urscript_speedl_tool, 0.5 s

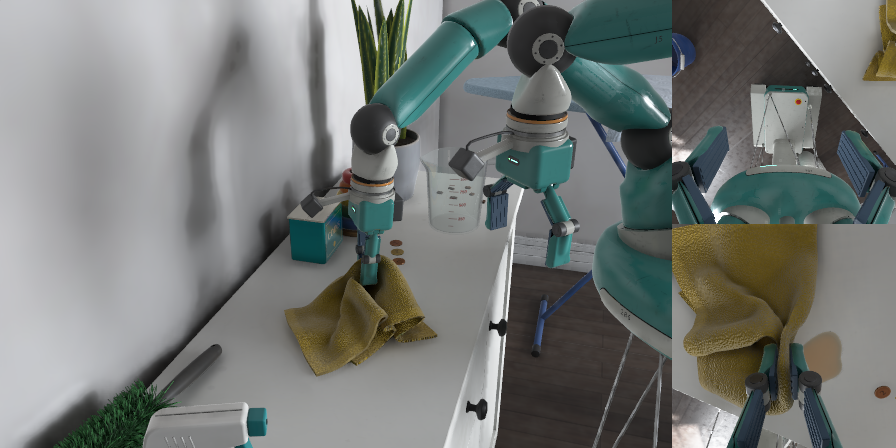R 30 540 955, -7 100 -2, -26 1 97, 9. L 207 378 722, 0 100 0, -43 0 90, 96. Camera 1438, -1 43 90, 100 3 0

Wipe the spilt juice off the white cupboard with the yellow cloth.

speedl(in_tool([-0.077, 0.102, 0.088, -0.01, 0.00, 0.02]), a=5) # right
rq_move(240) # right
speedl(in_tool([0.000, 0.000, 0.000, 0.00, 0.00, 0.00]), a=5) # left
rq_move(0) # left
